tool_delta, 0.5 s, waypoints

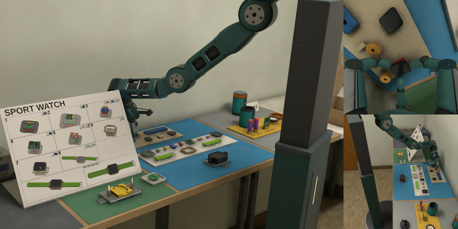R -153 680 1667, 0 100 0, -43 0 -90, 45, tips 0 -32 136, 26 15 136, -27 15 136. Base. Camera 694, 1 32 95, 100 -5 0

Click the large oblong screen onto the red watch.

R500499492500500501480t500511500i491494500m509495500
